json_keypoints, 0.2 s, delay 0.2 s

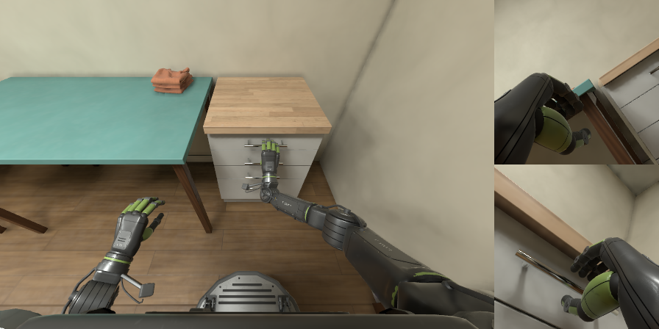R 666 -79 700, 99 -1 -15, 15 0 99, 37, tips 15 21 124, 21 73 126, 4 73 125, -13 73 122, -28 76 109. L 335 271 738, 83 -15 -54, -53 10 -84, 29, tips 15 -25 124, 21 -69 125, 4 -68 125, -12 -69 122, -27 -71 109. Base. Head 0 48. Camera 99 1 1210, 67 0 -74, 0 -100 0
{"right": {"points": [547.4, -78.4, 717.4, 662.0, -79.1, 671.7, 670.3, -79.4, 727.9], "thumb": [15.3, 21.0, 124.0], "index": [21.4, 72.7, 125.5], "middle": [3.8, 72.7, 125.0], "ring": [-12.6, 73.1, 121.6], "little": [-27.5, 75.6, 108.8]}, "left": {"points": [235.5, 288.7, 802.9, 322.2, 273.3, 717.8, 348.0, 268.6, 759.0], "thumb": [15.1, -24.7, 124.2], "index": [20.8, -68.7, 125.5], "middle": [3.9, -68.3, 124.8], "ring": [-12.5, -69.3, 121.5], "little": [-27.2, -71.3, 109.3]}, "base": [0.0, 0.0, 0.000], "head": [0.001, 0.837]}

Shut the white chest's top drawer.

{"right": {"points": [536.9, -78.4, 717.1, 651.5, -79.6, 671.5, 659.8, -79.2, 727.8], "thumb": [15.4, 20.8, 124.0], "index": [20.9, 72.6, 124.8], "middle": [3.8, 72.2, 125.0], "ring": [-13.0, 72.8, 122.0]}, "left": {"points": [235.6, 288.7, 802.8, 322.4, 273.3, 717.8, 348.1, 268.6, 758.8], "thumb": [14.8, -24.3, 124.2], "ring": [-12.5, -68.7, 121.3], "little": [-27.1, -71.4, 109.2]}, "base": [0.0, 0.1, 0.000]}
